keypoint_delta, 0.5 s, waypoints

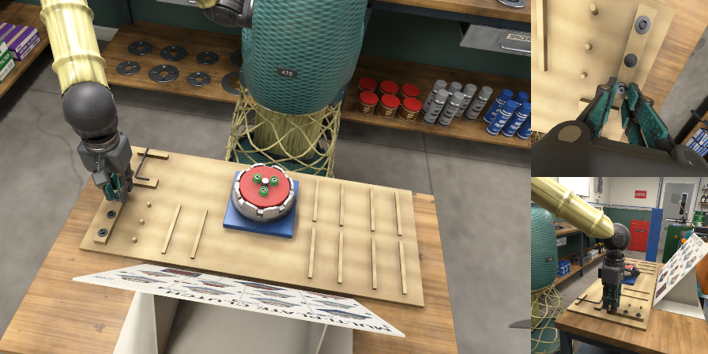R -263 703 516, 0 100 1, -99 0 14, 18. Camera 752, 6 78 63, 100 -8 0

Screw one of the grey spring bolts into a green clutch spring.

R502504500480499501516499496
